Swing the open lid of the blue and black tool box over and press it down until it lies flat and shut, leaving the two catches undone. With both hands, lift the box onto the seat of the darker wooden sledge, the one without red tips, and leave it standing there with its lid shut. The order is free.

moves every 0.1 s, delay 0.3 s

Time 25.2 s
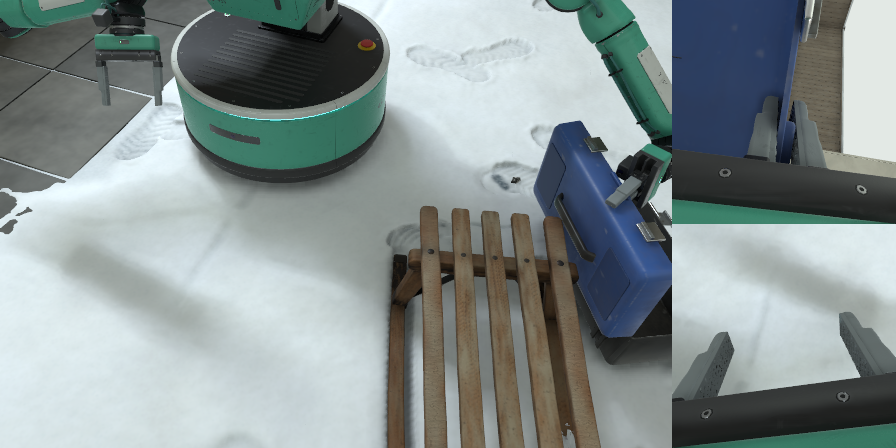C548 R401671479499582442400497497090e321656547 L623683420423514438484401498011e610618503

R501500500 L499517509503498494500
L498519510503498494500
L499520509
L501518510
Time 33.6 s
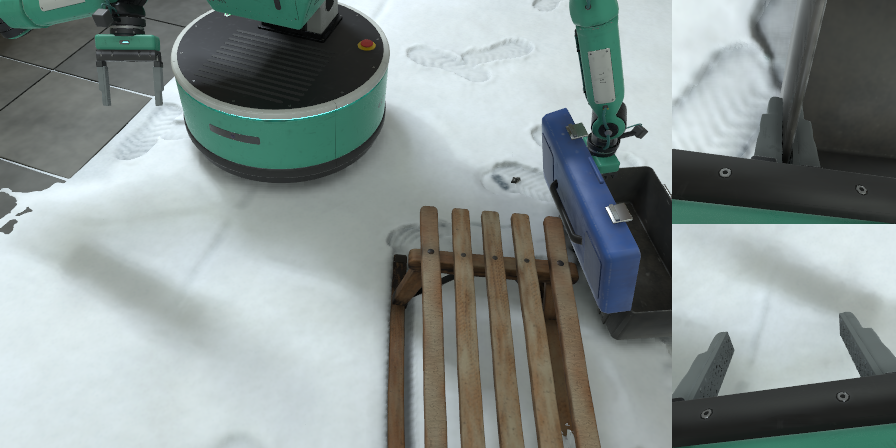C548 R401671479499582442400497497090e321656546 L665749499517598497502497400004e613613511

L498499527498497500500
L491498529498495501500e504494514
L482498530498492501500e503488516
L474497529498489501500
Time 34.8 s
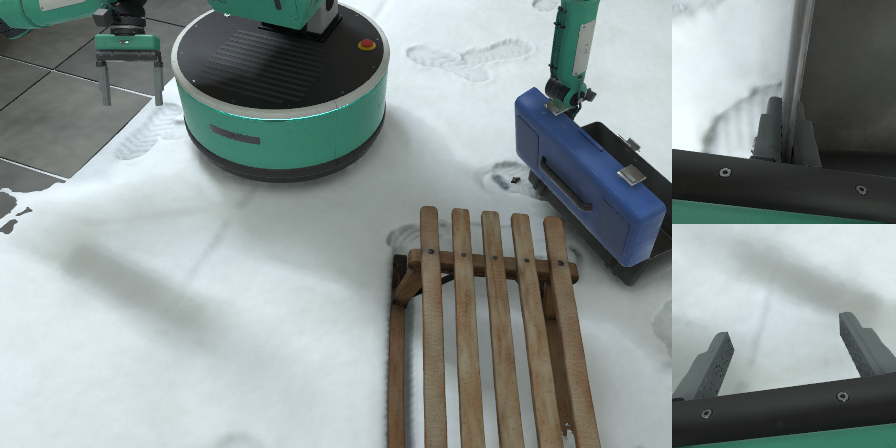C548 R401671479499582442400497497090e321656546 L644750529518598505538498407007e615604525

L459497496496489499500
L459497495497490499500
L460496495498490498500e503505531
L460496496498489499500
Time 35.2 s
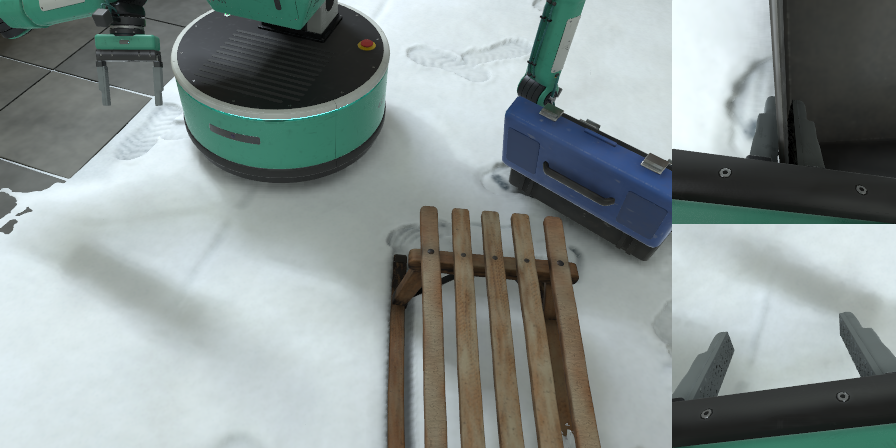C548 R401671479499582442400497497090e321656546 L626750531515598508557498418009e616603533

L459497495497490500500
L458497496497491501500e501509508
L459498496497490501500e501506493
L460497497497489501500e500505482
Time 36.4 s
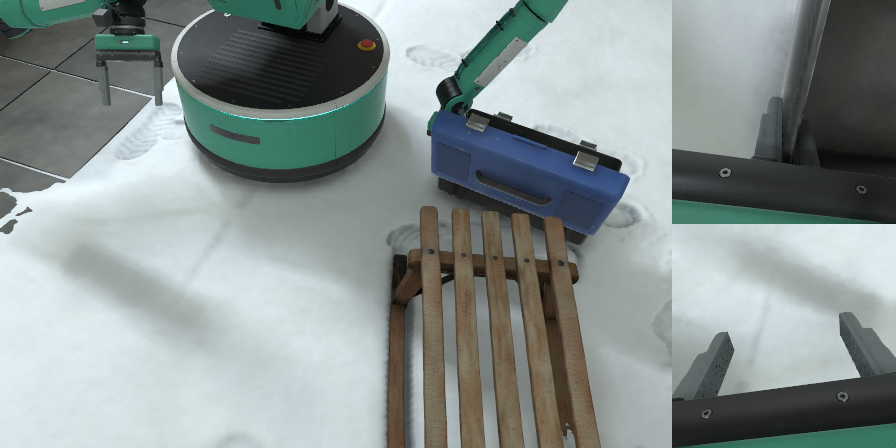C548 R401672479499582443400497497090e321656546 L575750527513598514587496450004e614617515

L467497500497496500500e487518475
L472496500498497500500e491517484
L479496501e494514490
L484496499497498500500
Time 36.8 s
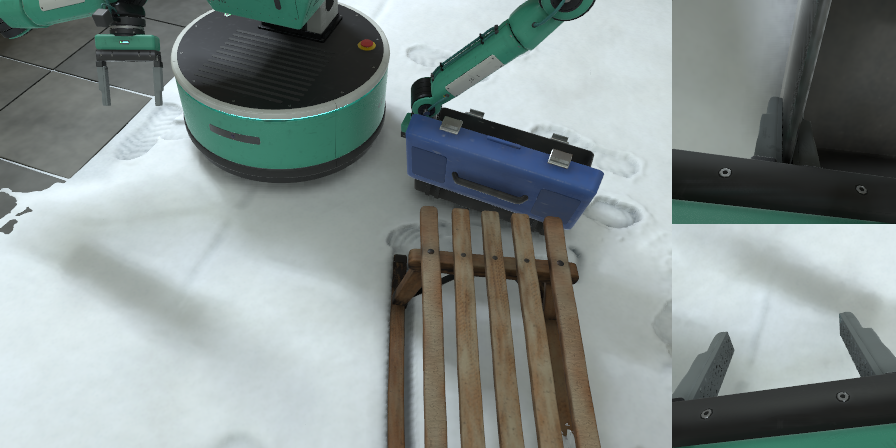C548 R401672479499582443400497497090e321656546 L558750527512598515590496456004e608626500

L492496500
hold
hold
hold
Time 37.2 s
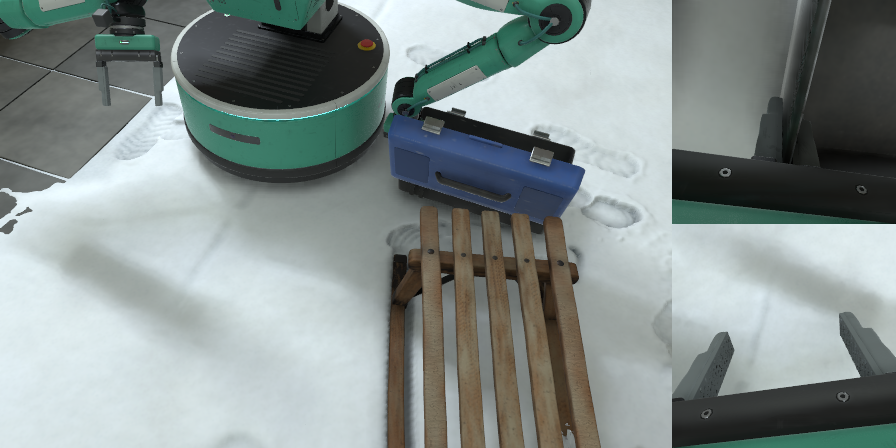C548 R401671479499582442400497497090e321656546 L550750527511598515591496458004e606631496

R500499500500500500510 L501497499499499499540
L501497499499499499540
L500497500498500499538
L500499500
hold
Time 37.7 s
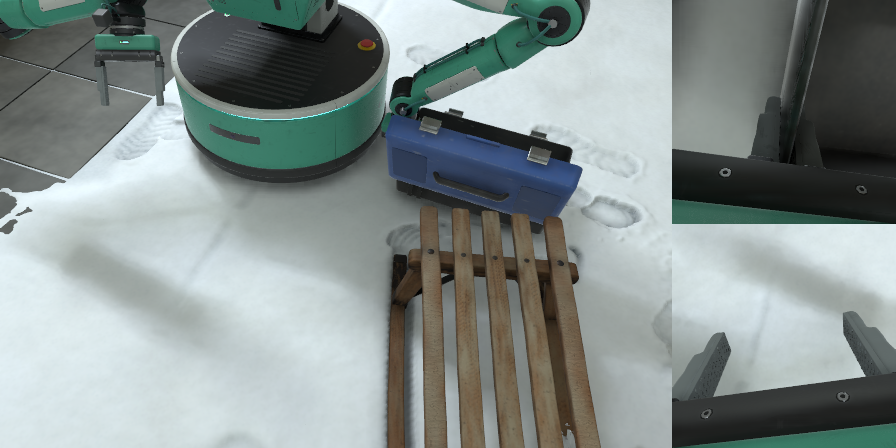C548 R401671479499582443400497497100e321656546 L549750527511598515591496459029e606631497

hold
R500500501500498500500 L500496500
R500500501500495502500 L500489499
R500500500499490504500 L500483497
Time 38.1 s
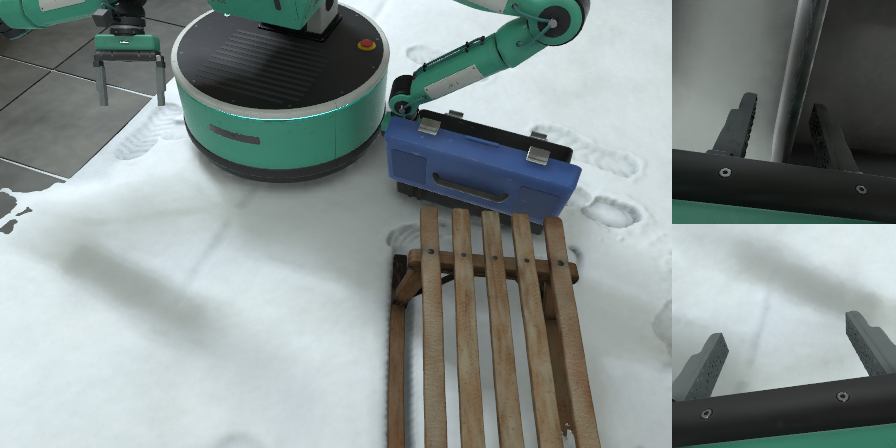C548 R401671479499582443400497497100e322656546 L549750527511598513591495459045e606631497

R501501499499484505500 L501479495
R502504499499480507500 L502477492
R504506498498476508500 L504477489e509478521
R505508497497474509500e495495509 L505479488500499500500e508477518
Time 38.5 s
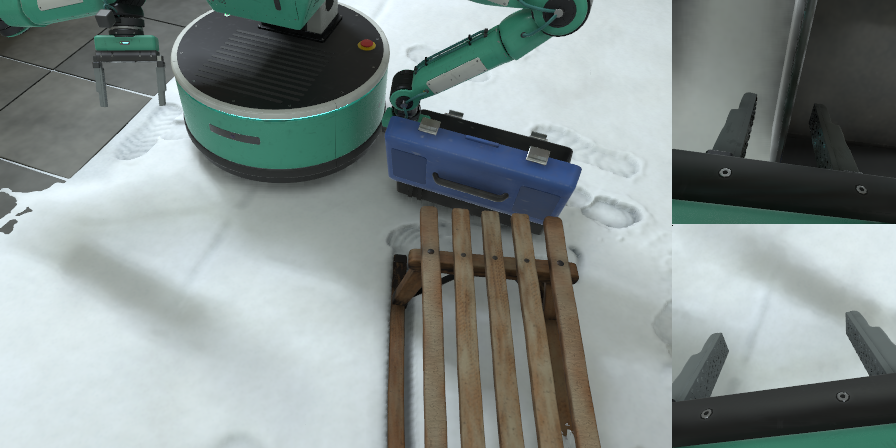C548 R401672479504582442402492482100e320655548 L550743526511598513591495459045e609626501

R506508497496474509500e491492510 L507482487499497500500
R508509498495474509500 L510485487499495500500
R509507499494474509500 L511488486498492500500
R510509499494473509500 L513490486497491500500
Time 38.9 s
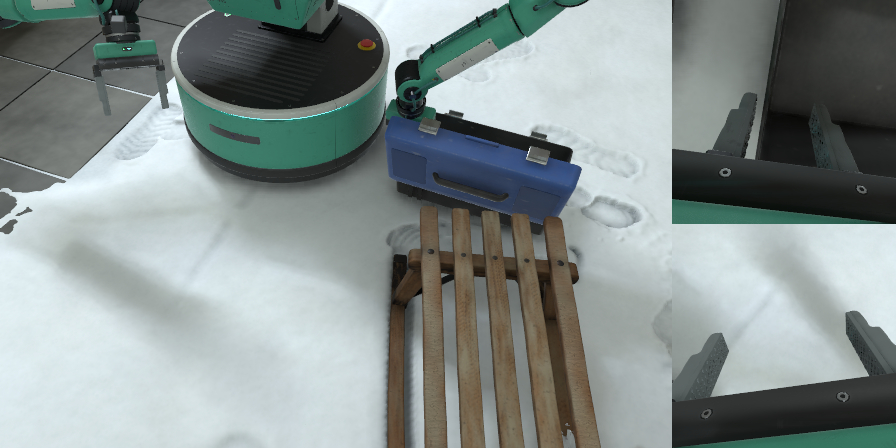C548 R404676478515581443417479449100e317652552 L552735521511598513592495461046e612616510

R511509498493474509500 L514492488497490500500
R513509499492474508500 L515493489497490499500e504486520
R514509500492475508500 L516495490498490499500
R515508500491475509500 L518495491497489500500
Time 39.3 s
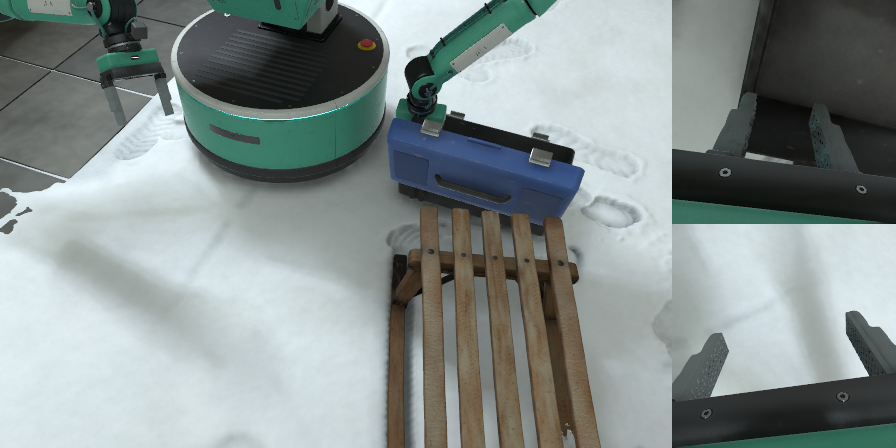C548 R408680477526578444446463424100e315650555 L557730515509599511596494473045e614608517

R517508500490475509500 L520496492497489500500
R519508501489475508500 L520497493497489500500
R519508501488475508500 L521498494497489500500
R520507501487475508500 L523498495497488499515
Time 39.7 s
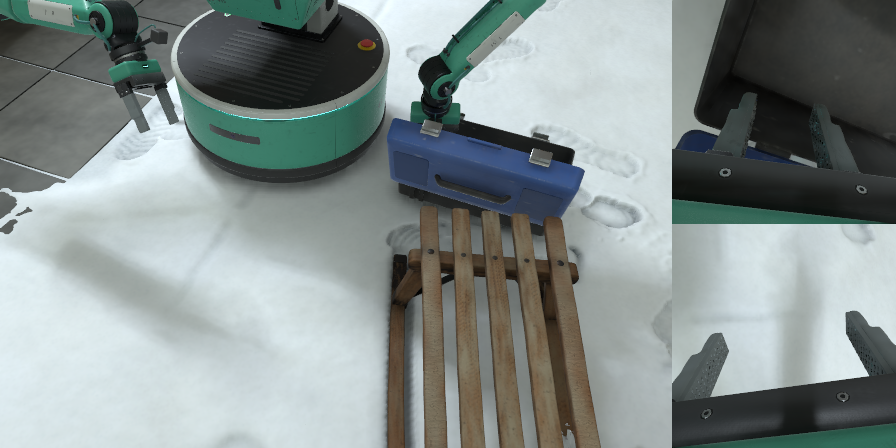C548 R415684477537575446483448416100e315649554 L565729511508599509599493489045e615602526

R521506502487476507500 L523498497497488499500
R523506503487477507500 L523499498497488500500
R524506503486477507500 L524499498497488500500e499491516
R525506503485477507500e506496485 L525500499497488500500e499493516
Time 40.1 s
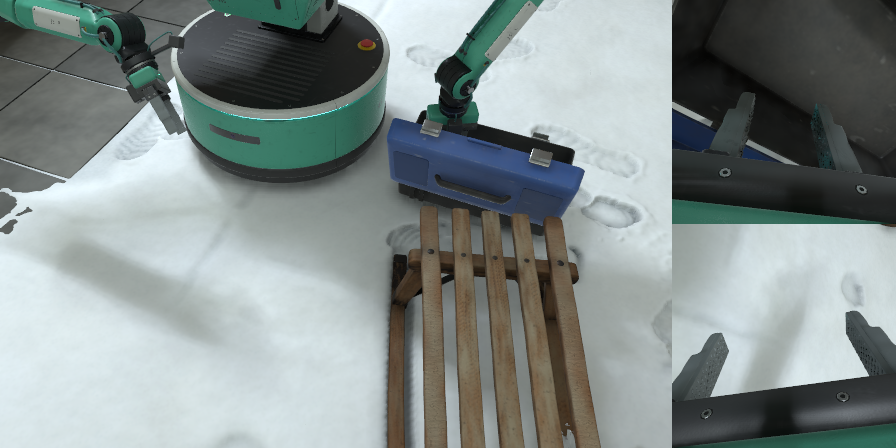C548 R423687477549570448519434427100e316649551 L574728509508600506600492506060e615596532

R527505504484477507500e507495483 L526500501497487499500
R528504504483478507500 L525500502497487499500
R529504505483479506500 L525500503497487500500
R530503506482479506500 L526500504497487500500
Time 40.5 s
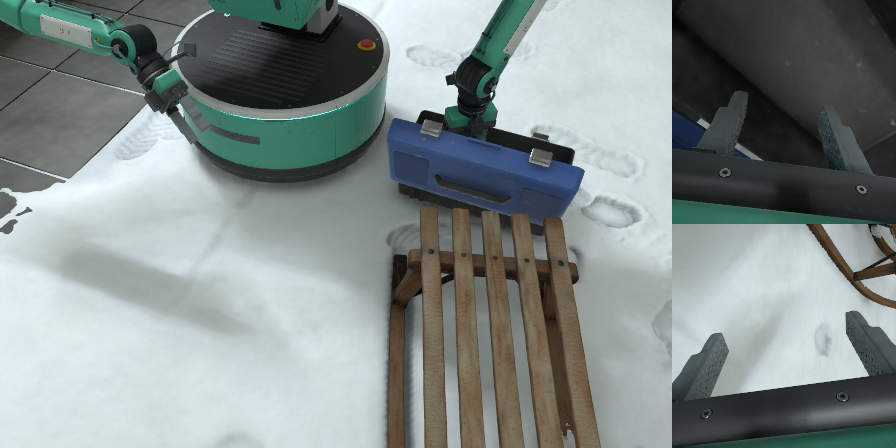C548 R434690478559565452547424455100e319647545 L585728509507600503597492525060e615593539

R531502506482479505500 L525500504496487500500
R534502506481479505500 L525500505496487499500
R535501507480480505500 L525500507497486499500
R536500507480481505500 L525500507497486500500
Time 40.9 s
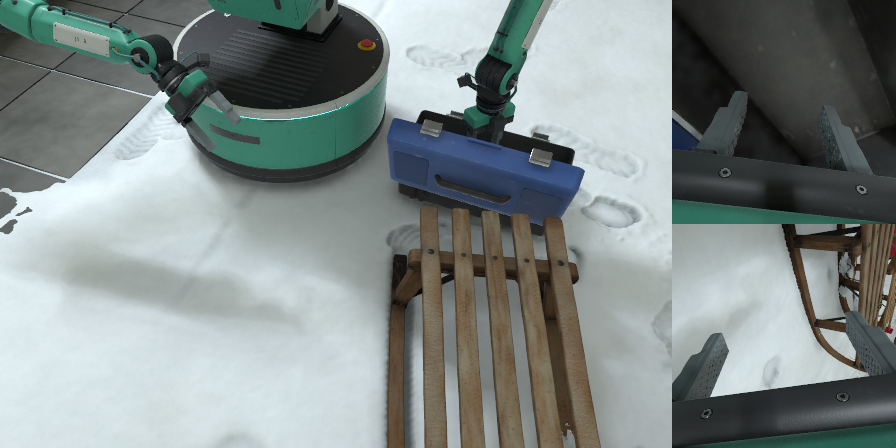C548 R448692480568558456562422493100e324647537 L596729510507600500590494543060e614590543

R537500507480481504500 L525499508496486500500
R540499508479482504500 L523499509496486500500e498499516
R542498510478482504500 L522499511497486499500
R544497510478483503500 L521499511497486499500
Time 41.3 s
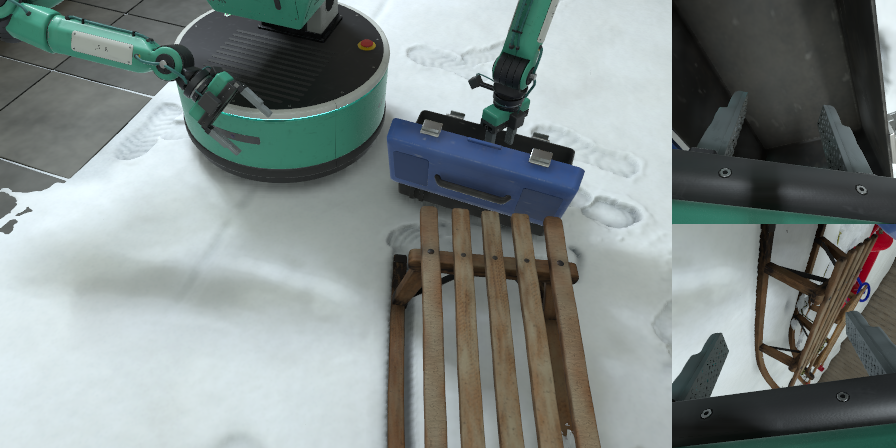C548 R463692483577551461564431534100e332648526 L607729513507600496579496561060e613588548

R545496510478483502500 L520499512496485500500
R548496511477484502500 L519498512496485500500
R551494512477485502500 L516498513496485500500
R553494512481488501500e545512479 L513498514497485499500
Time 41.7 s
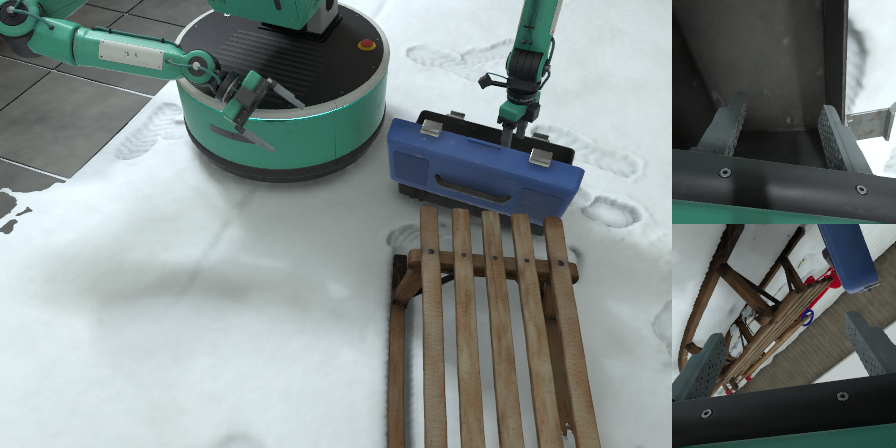C548 R482691487584543466553451569100e345652516 L616729518509599493564499577060e612588555

R554494511489493501500e549513481 L509498514497485499500
R551494510495497500500e549513485 L505499513497489500500
R547494509e546511488 L502500511
R537496505e537507491 L499502508
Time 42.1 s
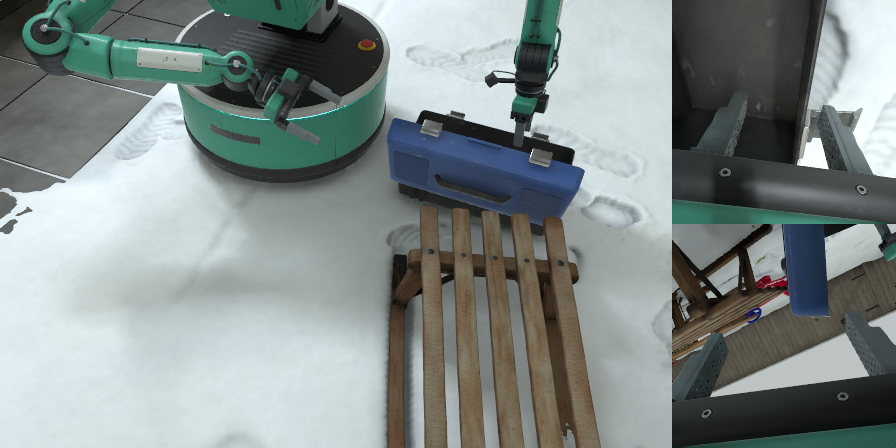C548 R505689491588537471540473588100e364656507 L621729524512599490545503589060e611588565

R526498502e527504494 L498504504
R515499501e516503497 L498504502
R506500500e507502499
Re502501500
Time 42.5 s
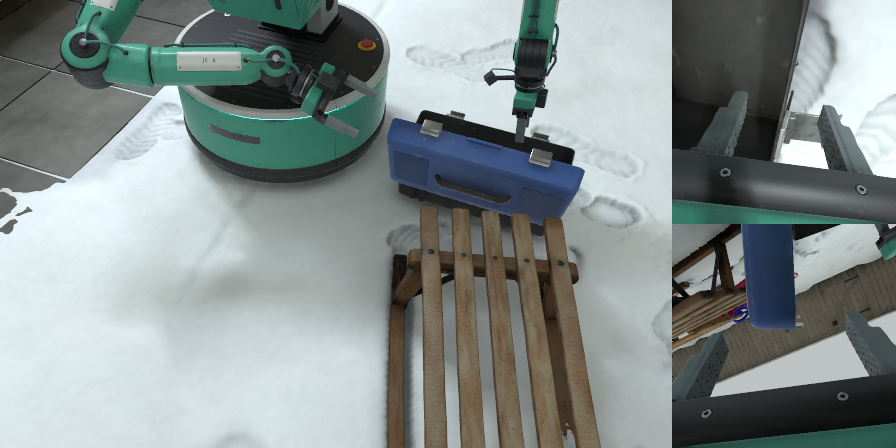C548 R521688494589536471539475588100e380660503 L622730527512599489542505591060e610590569

hold
hold
R496500496502500500500 L500503500501500499500
R495501490503500499500 L501507500503500498500
R502505485506500498500 L501515501506499498500
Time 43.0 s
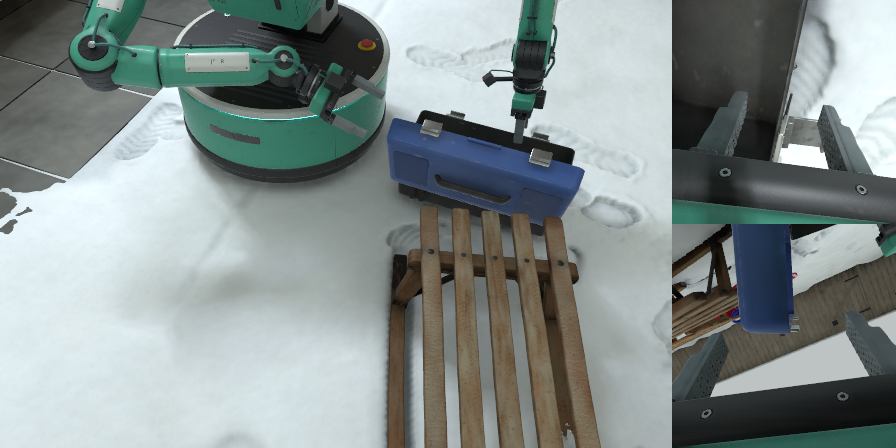C548 R523688493589536471539475588100e382660503 L621731527512599489542505591060e610591570

R514509484507500497500 L501521502508499498500
R525512486505500498500 L501521500505500498500
R532513489 L501517500
R533512491 L500512500
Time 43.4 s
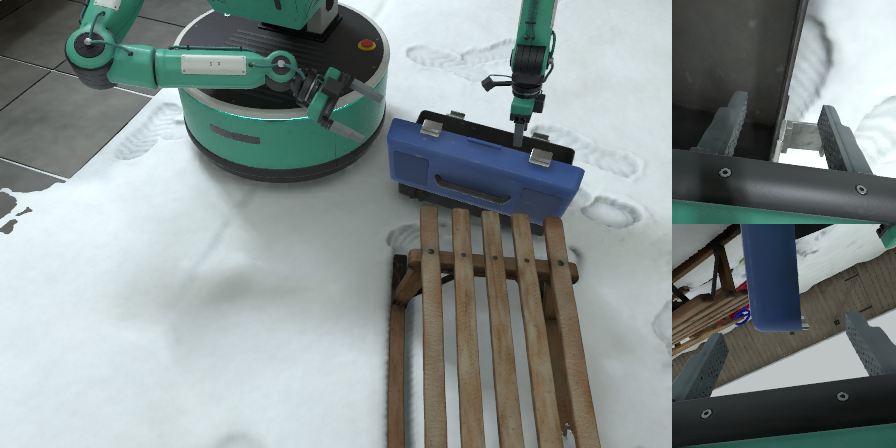C548 R523690489589536473539468586100e383659502 L622735528514599496541498591060e613597567

R529511492 L500509500500500500460
R522508494 L500506500500500500460
R515505496e516505502 L500504500500500500460
R507502498 L500501500500500500463
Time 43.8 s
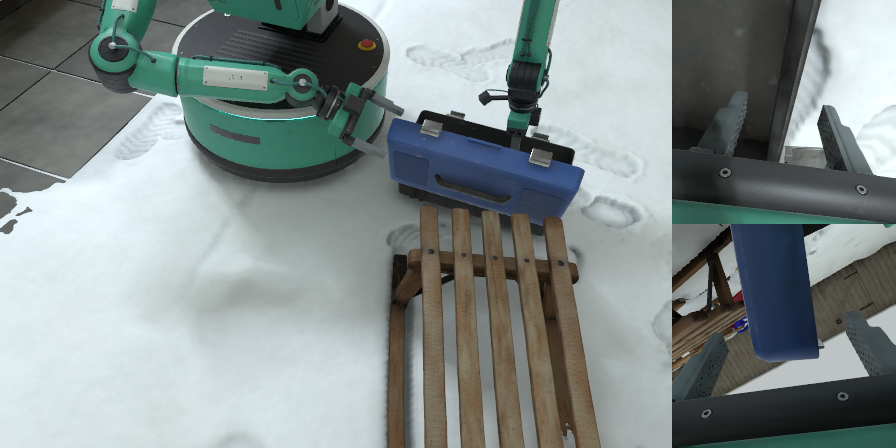C548 R536696484590536475538465585100e397661501 L622743527515599499541495591060e614603566

hold
hold
R500499500500500500460
R500499500500500500460
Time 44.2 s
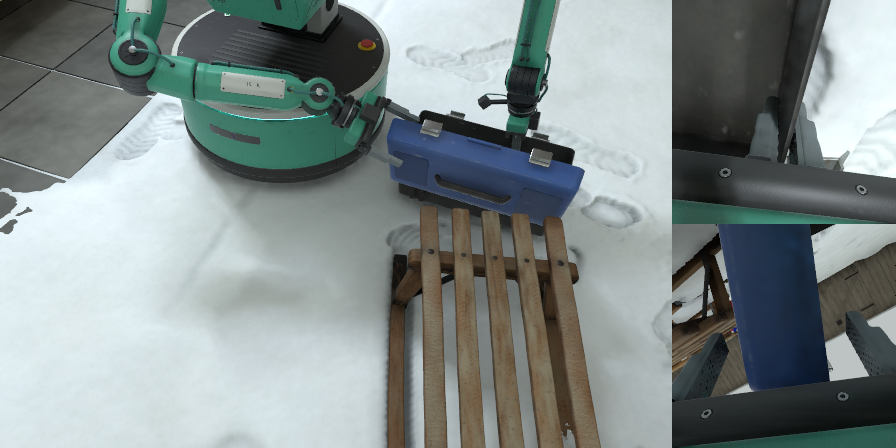C548 R542698482590536475538465586100e401662501 L622744527515599499541494591004e615604565

R500499501500500500460
R499499501500500500460
R500499501500500500460
R500499500500500500490
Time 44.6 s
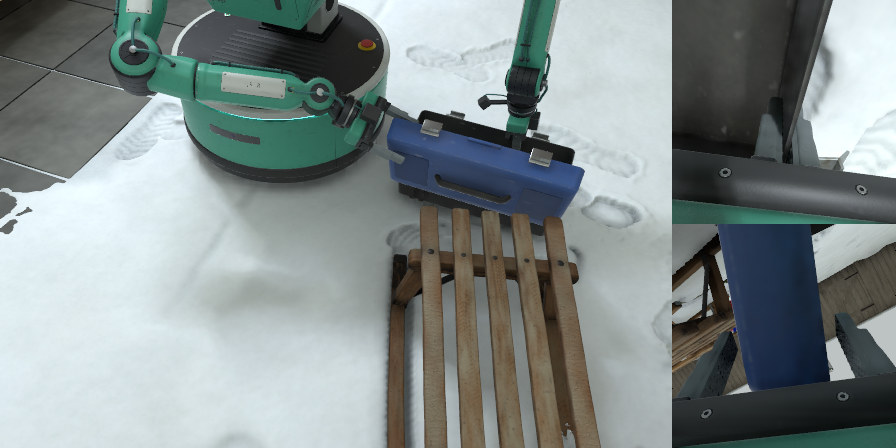C548 R542698482590536475538465585062e401662501 L622744527516599499541494591004e615605565

R500499500500500500490
R500499500500500500490
hold
hold
hold
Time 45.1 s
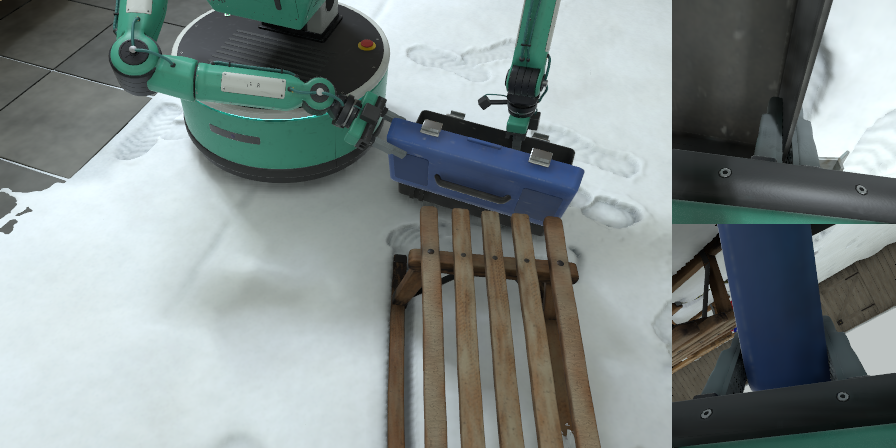C548 R542698482590536475538465585055e401662501 L622744527515599499541494591004e615604565

hold
R500493502499500500500 L500494501499500500500
R500485503498500500500 L499489501498500500500
R500474503497500500500 L499480499496500501500
R499466503496499500500 L499472496494500500500
R497457501495499500500 L498461494493499499500
R496450499495499500500e496466488 L496456491493499500500e487470519
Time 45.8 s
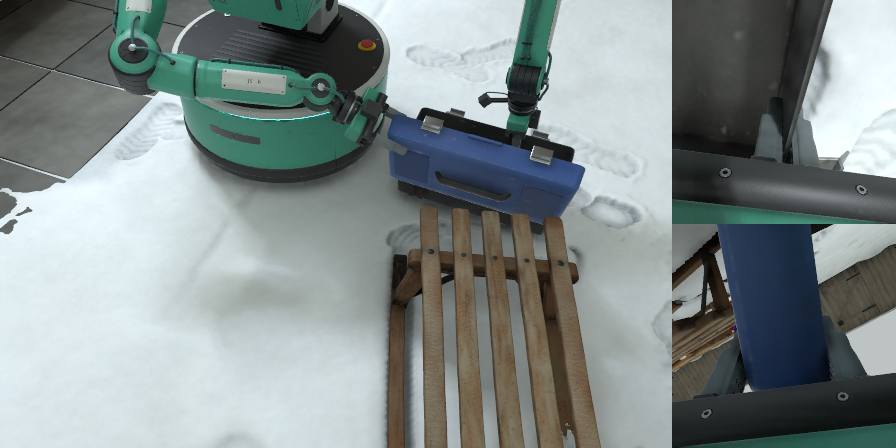C548 R542693483589537474539466586055e401659499 L622741528514599499541495591004e614601564

R495446495495499500500 L494453488493500500500e485468516
R494446492495499500500 L493453485493499500500e485466507
R492446488496499499500 L492451481493500500500e484458491
R491448484497499499500 L491452478e483458485
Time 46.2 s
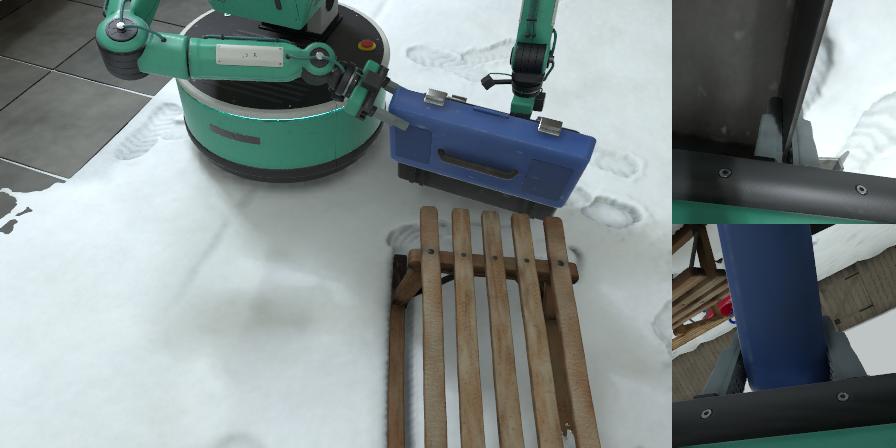C548 R541675482589537472539472588055e400644494 L620726525513599494540500591004e610587569

R489452478 L490453474496500499500e483464486
R488453474 L490453470e482468490
R486456474498501498500 L491456466496502499500e483473494
R485460476499503498500 L492459463496504499500
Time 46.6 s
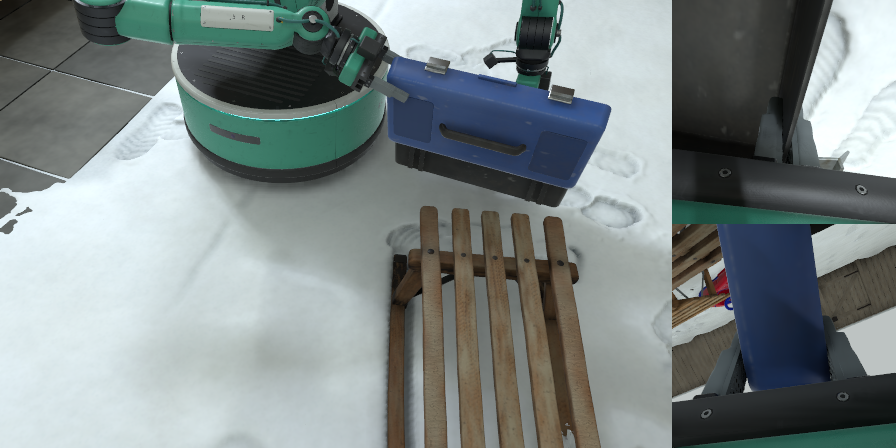C548 R537654474589536471539475589055e396621491 L615707515512599491540504592004e603568561

R483464476499504498500 L492463459496505498500
R483467475499505499500 L492466456496506498500
R483471475499506499500 L493470454496507499500
R483475475500507498500 L494474452496508499500e506508492
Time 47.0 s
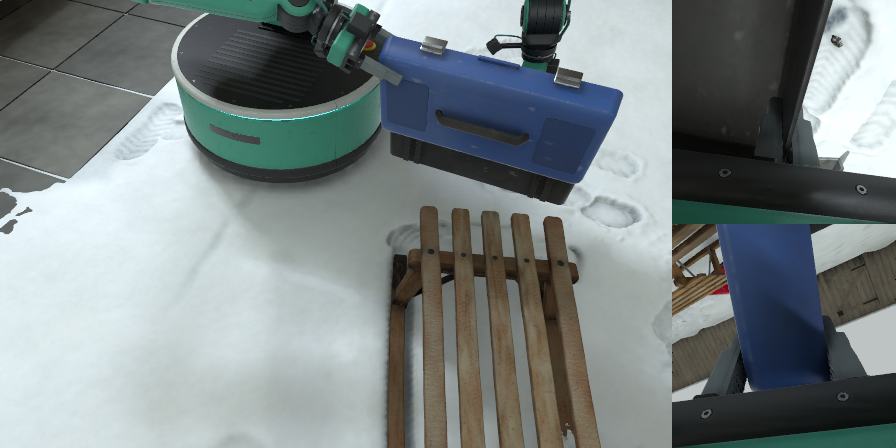C548 R531638463587536467543476587055e392602493 L611691500511599490544504590004e597558557

R483480474499507498500 L494478450496508499500e509511487
R484483473499507499500 L493482449496508499500e511513481
R485486474499507499500 L493485449496508499500e512516478
R485489475499507499500 L494488448495509499500
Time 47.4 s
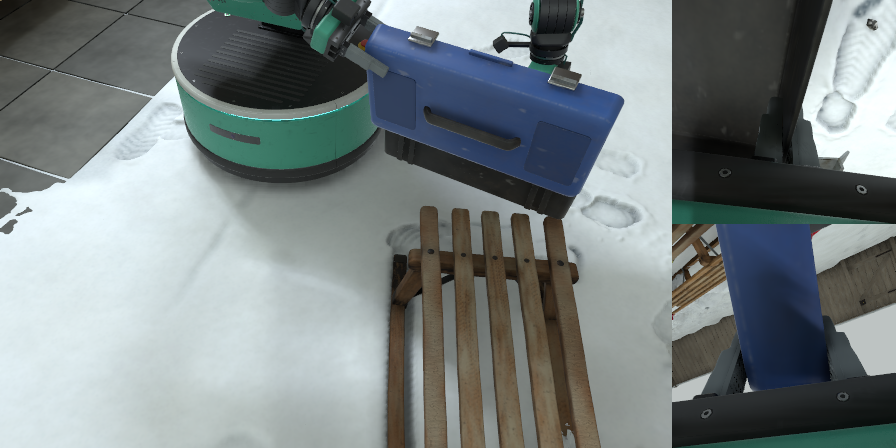C548 R524628452583536457553476581055e389593495 L607681479510599489554503584004e599561551

R486492475500507498500 L494491447495509499500
R487495476500507499500 L494493447496509499500
R489497476500507500500 L494496446496509499500
R490499477500507499500 L495498446495509500500
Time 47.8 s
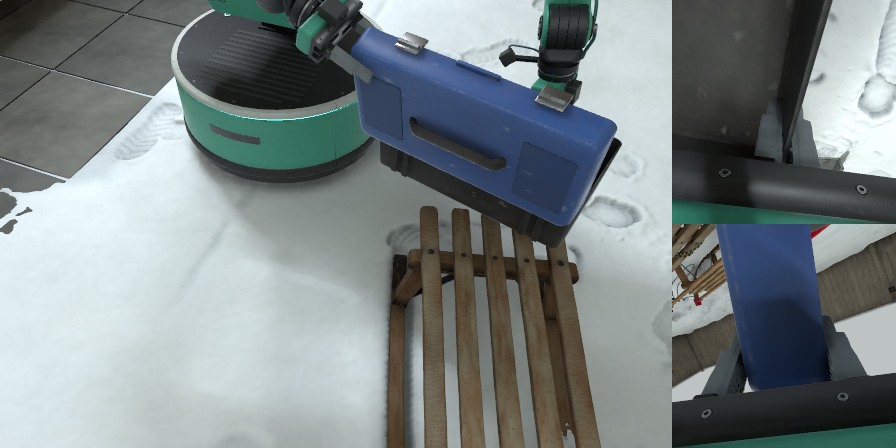C548 R518625440577535447562476574055e387592496 L604678457509599488564504577004e605568540

R491501478500507499500 L496499447495510500500
R492502479500507500500e506513496 L495500447496510499500
R494503480500507500500e509512496 L495501447496510500500
R494505480500507500500e509510497 L495503447495510500500
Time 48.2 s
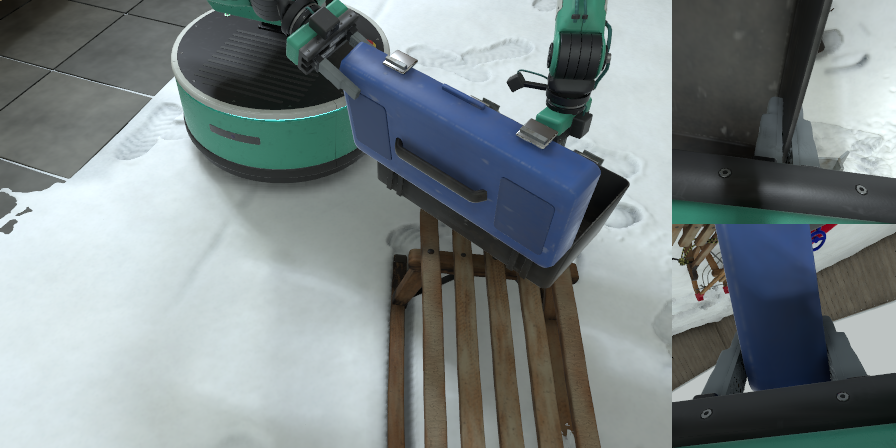C548 R514626429569535436572476565055e389596495 L602679435507599487573504568004e609581525

R496505481500507500500e511509497 L495503447495510500500
R497506482500508500500e514509497 L495503446496510500500
R498507484500508500500e514507498 L495503448495510500500
R499507486500507500500 L495504452495510500500
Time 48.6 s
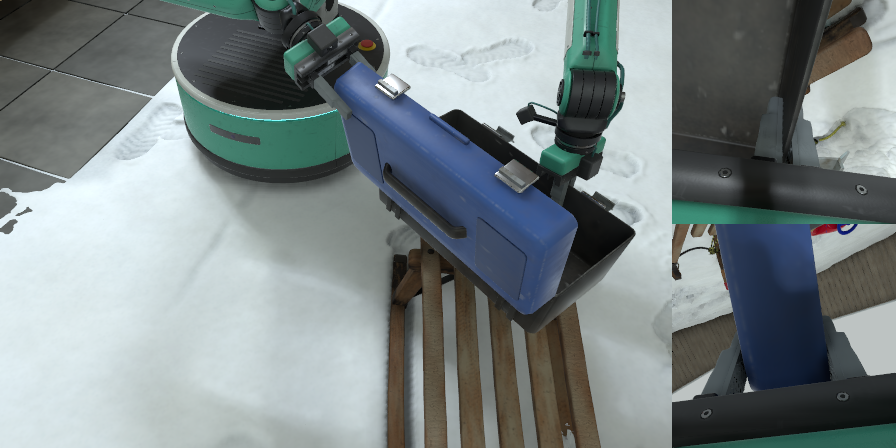C548 R511629419559535427581476554055e393602493 L599682412505599486582504556004e611601509

R500506491500507500500 L496503458495509501500
R502505497500506500500 L497503466495508501500
R502504502500504500500 L498500476496507501500
R502503506501503500500 L498499486497505500500
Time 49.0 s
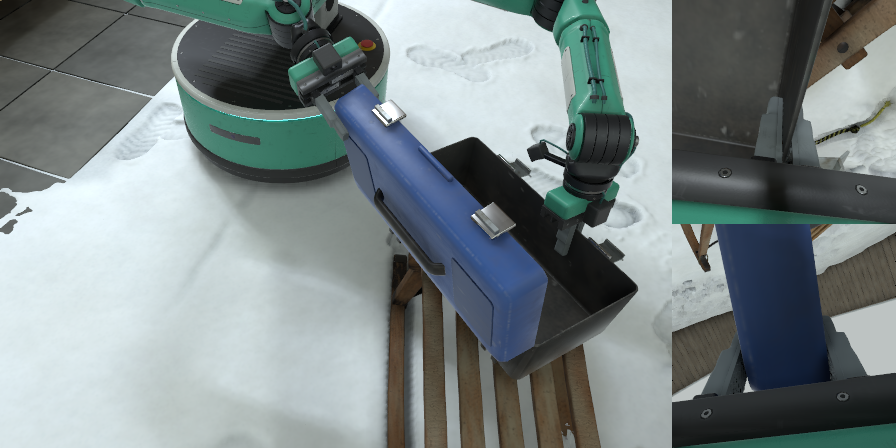C548 R511633412548534419588476541055e399606492 L597686393503599486590504544004e604629494

R501501506 L499498493497503500500
hold
hold
hold
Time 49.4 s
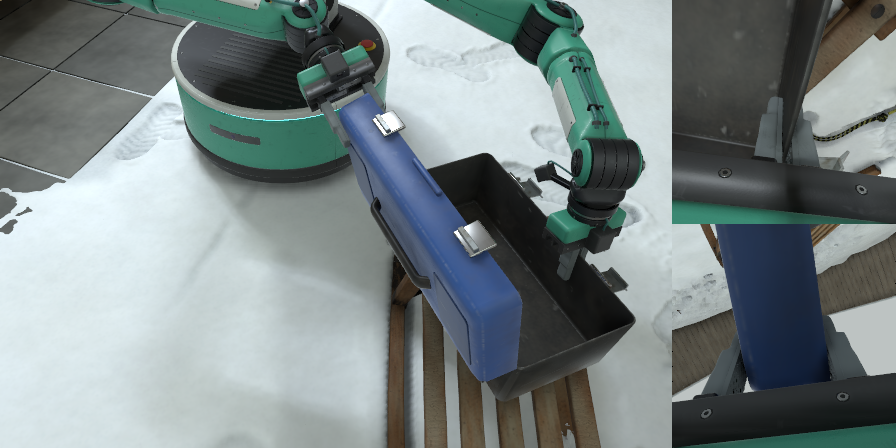C548 R512635412541534415591475534055e403608492 L596689386502599485593504536004e599636487

R500503504 L500499499
R501508504 L500505499
R501511504 L500507499
R501508504501498500500 L500505499
R500506503 L500502499e501499501
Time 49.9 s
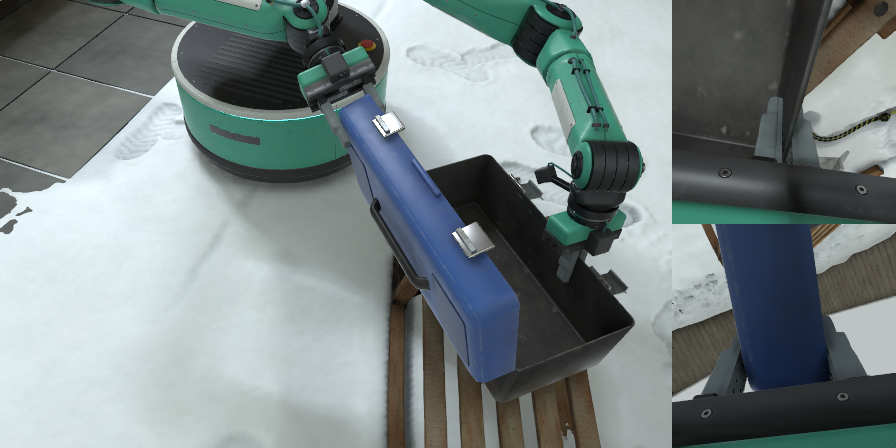C548 R512637412541534415591475534055e403610492 L597690385502599484593504536004e599637487

R500503503 L500501500
R500502504
hold
L500498499
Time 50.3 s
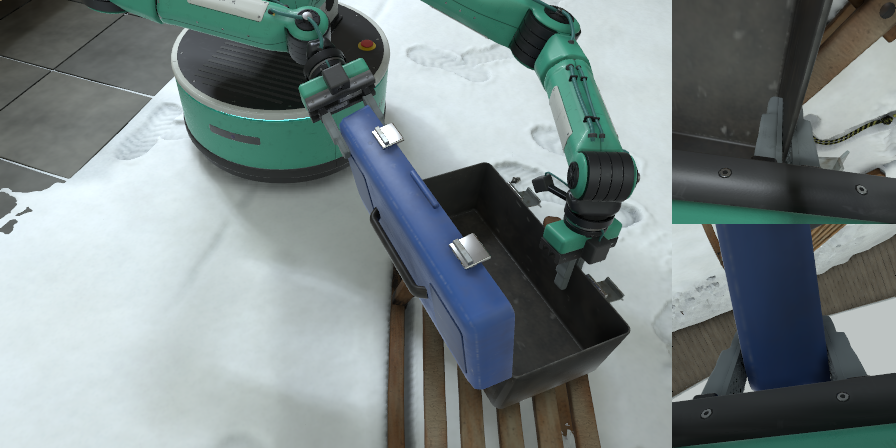C548 R512641412541534415591475534055e403612491 L597694385502599485593504536004e599637487

hold
hold
R501502504499497501535 L500500499498500501536
hold
R501502504
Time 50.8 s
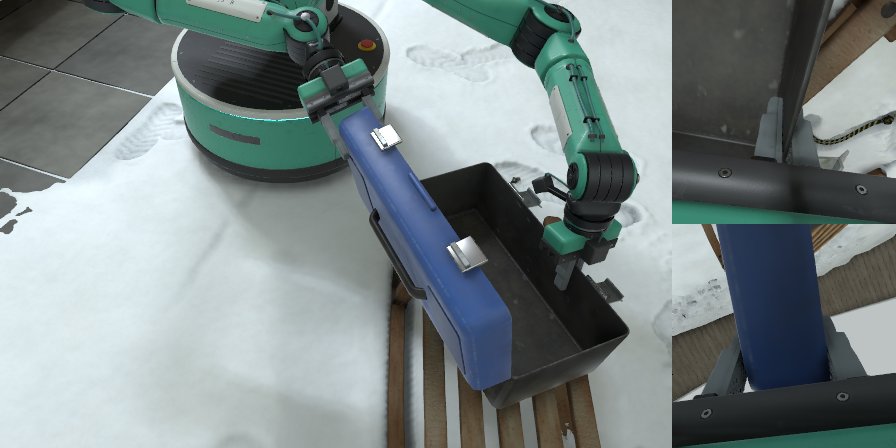C548 R512641412541535416591474533055e403612491 L597694385502599484593504535004e599637487

hold
R500499503 L499499501499500500500
R497497508 L499496501
R492493516 L499492501
